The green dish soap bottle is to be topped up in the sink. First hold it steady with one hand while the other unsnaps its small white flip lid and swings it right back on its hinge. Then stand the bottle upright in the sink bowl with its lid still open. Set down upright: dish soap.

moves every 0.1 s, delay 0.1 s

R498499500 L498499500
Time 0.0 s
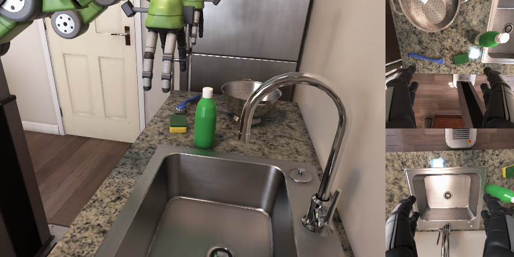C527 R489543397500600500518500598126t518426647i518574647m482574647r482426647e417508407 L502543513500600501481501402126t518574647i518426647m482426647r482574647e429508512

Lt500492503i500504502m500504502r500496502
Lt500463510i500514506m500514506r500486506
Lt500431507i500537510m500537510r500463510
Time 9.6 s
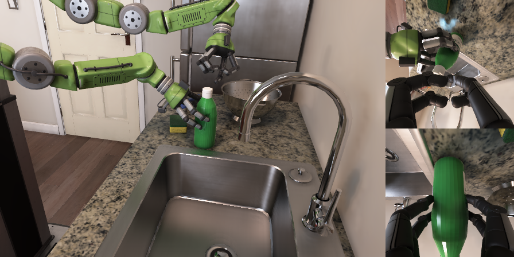C527 R514599465579559485518500598056t519463647i518535646m482537647r482463646e396554437 L522571475491583445592528527000t500500647i518489608m482489608r482511608e451530510

L491515490
L491510490
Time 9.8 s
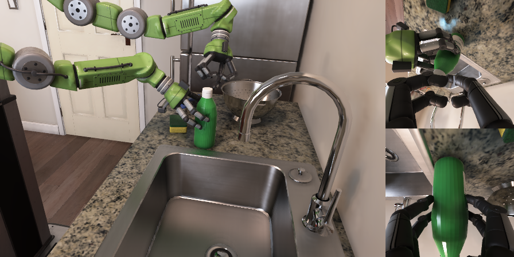C527 R514599465579559485518500598056t519463647i518535646m482537647r482463646e396554437 L521575473491583445592528528000t500500647i518489608m482489608r482511608e449533510

hold
L497500497
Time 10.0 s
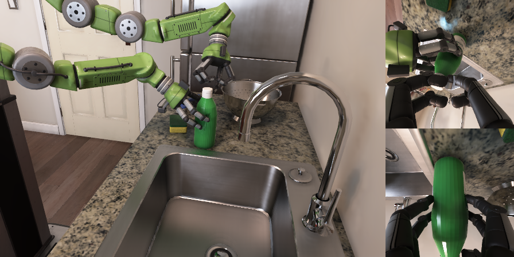C527 R514599465579559485518500598056t519463647i518535646m482537647r482463646e396554437 L519578471491583445592528528000t500500647i518489608m482489608r482511608e448536509

L496499496
L494499494
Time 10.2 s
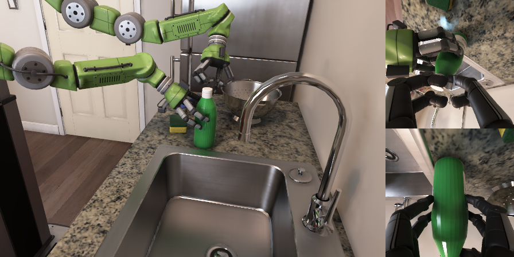C527 R514599465579559485518500598056t519463647i518535646m482537647r482463646e396554437 L519578470492583445592528528000t500500647i518489608m482489608r482511608e448537508

L494498494
L496497495
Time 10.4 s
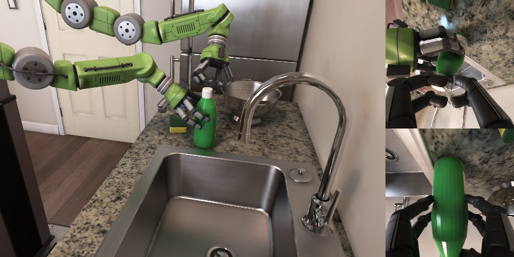C527 R514599465579559485518500598055t519463647i518535646m482537647r482463646e396554437 L518578469492583445592528528000t500500647i518489608m482489608r482511608e447537508

L497495496499500500500
Rr500516497 L498494498
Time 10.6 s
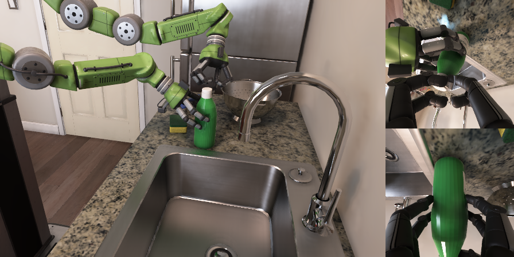C527 R514599465579559485518500598055t519463647i518535646m482537647r482463647e396554437 L517578469492583445592528528000t500501647i518489608m482489608r482511608e447538508

L498493499
L498493499t499498499
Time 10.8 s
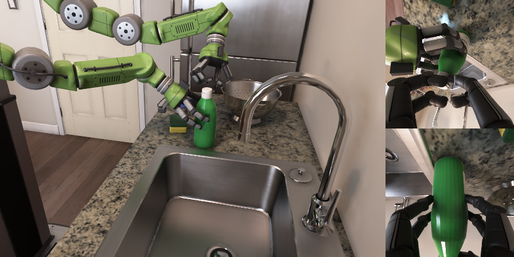C527 R514599465579559485518500598055t519463647i518535646m482537647r482462647e396554437 L517577468492583444592528528000t500501647i518489608m482489608r482511608e446538508

L498492499
L499492499t499496498
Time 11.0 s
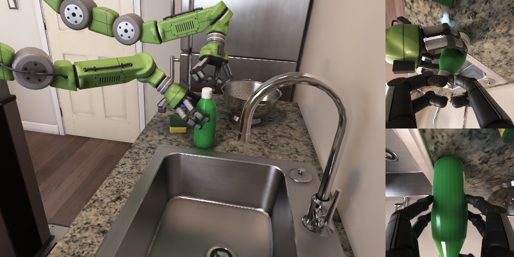C527 R514599465579559485518500598055t519463647i518534646m482537647r482463647e396554437 L517576468492583444592528528000t500502648i518489608m482489608r482511608e447537508

L499492499
Rt500512498i500485497 L498491500
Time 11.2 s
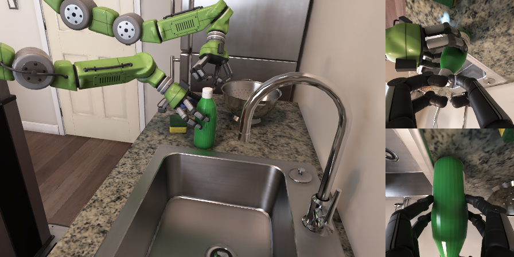C527 R514599465579559485518500598055t519463647i518535646m482537647r482463646e396554437 L517574468492583444592528528000t500503648i518489608m482489608r482511608e447537508

L497489499t499494497
L497488498t499493496
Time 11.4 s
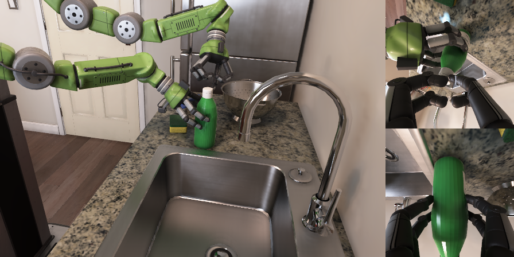C527 R514599465579559485518500598055t519464646i518534646m482537647r482463646e396554437 L517574468491583444592528528000t500503648i518489608m482489608r482511608e447536508

Rm500484497 L495491496t500497498
L494491494t500501501
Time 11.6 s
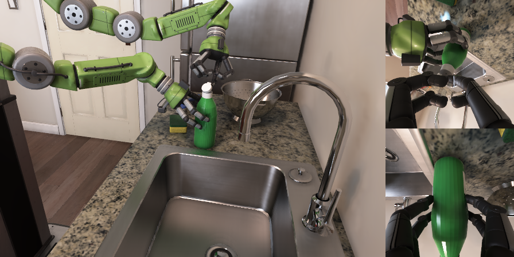C527 R514599465579559485518500598055t519464646i518534646m482537647r482463646e396554437 L517571468492583444592528528000t499498646i518489608m482489608r482511608e447535508

L493491492t501503502
L492492490t500504502
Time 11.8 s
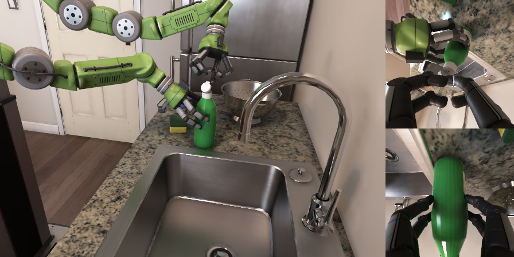C527 R514599465579559485518500598054t519464646i518534646m482537647r482463646e396554437 L516569467492583444592528528000t500497645i518489608m482489608r482511608e447535507

L491494489t500502501
L490496488
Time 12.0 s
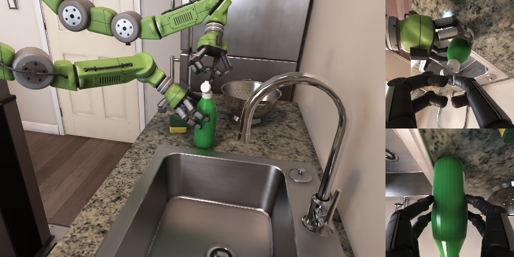C527 R514599465579559485518500598054t519464646i518534646m482537647r482463646e396554437 L515568465492583444592528528000t500500647i518489608m482489608r482511608e446535506

L489500487
L490501487
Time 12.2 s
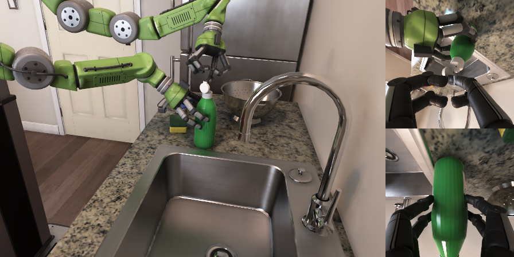C527 R514599465579559485518500598054t519464646i518534646m482537647r482463646e396554437 L513567463492583444592528528000t500501647i518489608m482489608r482511608e445536505

L491504489
L492505490
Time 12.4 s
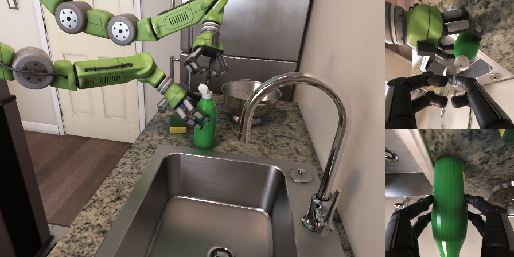C527 R514599465579559485518500598054t519464646i518534646m482537647r482463646e396554437 L512567461492583444592528528000t500500647i518489608m482489608r482511608e443538504

L493507491
L495506493
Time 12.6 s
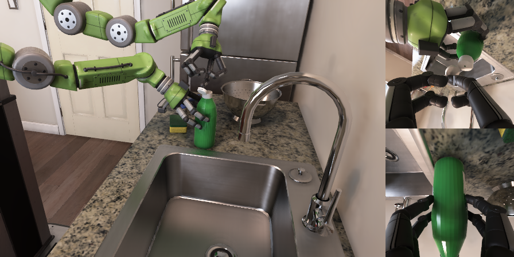C527 R514599465579559485518500598054t519464646i518534646m482537647r482463646e396554437 L510568459492583444592528528000t500500647i518489608m482489608r482511608e442539503

L496504496
L497501498t501500500
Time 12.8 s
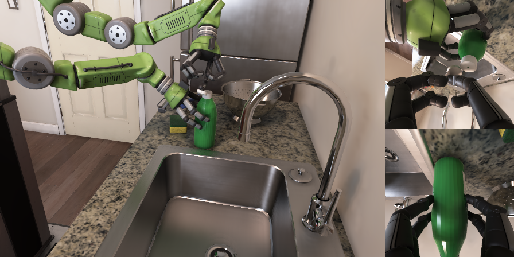C527 R514599465579559485518500598054t519464646i518534646m482537647r482463646e396554437 L509570457492583444592528528000t499500647i518489608m482489608r482511608e441540502

L498496499
L499490499
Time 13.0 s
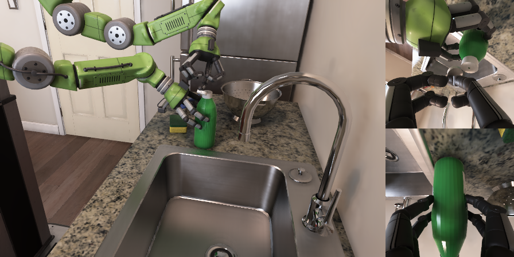C527 R514599465579559485518500598054t519464646i518534646m482537647r482463646e396554437 L509570457492583444592528528000t500500647i518489608m482489608r482511608e441541502

L499480502
L500473505
